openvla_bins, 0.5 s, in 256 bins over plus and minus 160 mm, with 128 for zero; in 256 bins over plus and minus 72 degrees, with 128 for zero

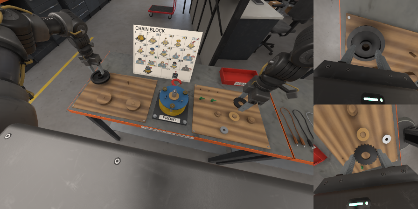R 402 -9 522, 1 51 86, -38 79 -47, 65. L -392 -220 734, 0 52 85, 98 19 -11, 58. Base. Camera 588, 0 -52 -86

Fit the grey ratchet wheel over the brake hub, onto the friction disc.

42 98 118 128 128 128 124 128 128 128 128 128 128 135 128 128 128
